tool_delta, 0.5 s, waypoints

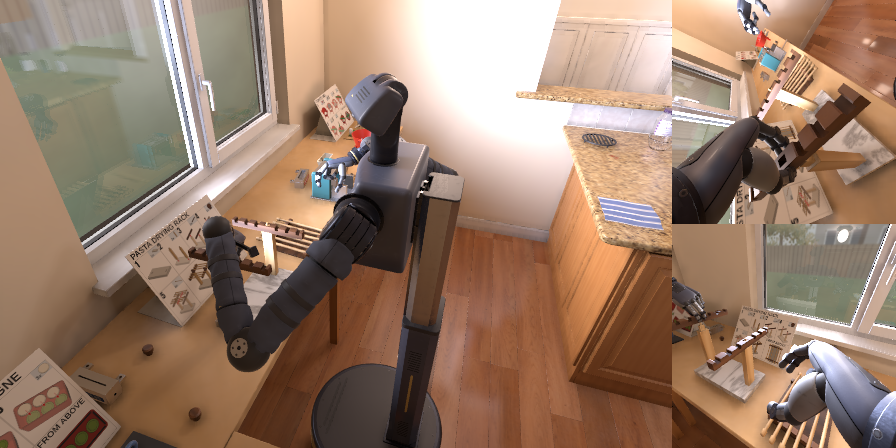R -26 737 1343, -29 79 -54, -96 -24 18, 53, tips 15 12 124, 24 81 125, 6 81 126, -10 40 66, -21 39 60. L -319 771 949, -35 93 11, -32 0 -95, 19, tips 15 -29 124, 24 -63 125, 6 -63 125, -10 -43 56, -22 -42 51. Base. Camera 1059, 0 56 83, 100 0 0

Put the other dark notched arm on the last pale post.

R500500500500500500501t500499500i500500500r500500500l500500500 L503500508500500500486t502485496i499509497m500508497r500500500l501501501 B500500500
